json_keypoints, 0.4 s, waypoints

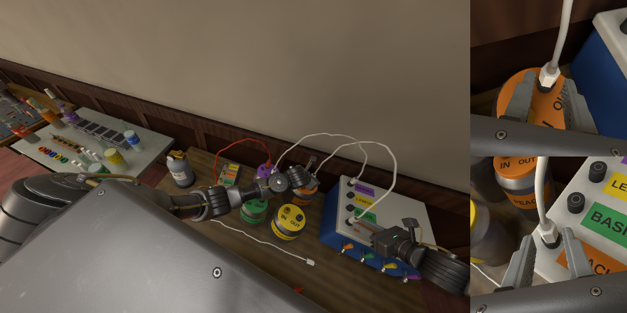R 498 -297 996, 53 53 -66, 71 -70 1, 31. L 640 -94 975, 68 -36 -64, -48 -88 -1, 31. Base. Camera 120 35 1611, 56 30 -77, 47 -88 0
{"right": {"points": [433.5, -360.3, 1075.0, 479.4, -278.7, 995.6, 515.7, -314.7, 996.1]}, "left": {"points": [558.9, -50.6, 1051.7, 627.9, -116.5, 974.6, 652.4, -71.7, 975.2]}, "base": [0.0, 0.0, 0.000]}

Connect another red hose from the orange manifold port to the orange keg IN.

{"right": {"points": [363.8, -365.4, 1085.3, 401.7, -297.6, 990.4, 443.2, -325.4, 1000.8]}, "left": {"points": [471.2, 13.2, 1090.3, 531.8, -38.3, 996.9, 559.9, 3.4, 1006.2]}}
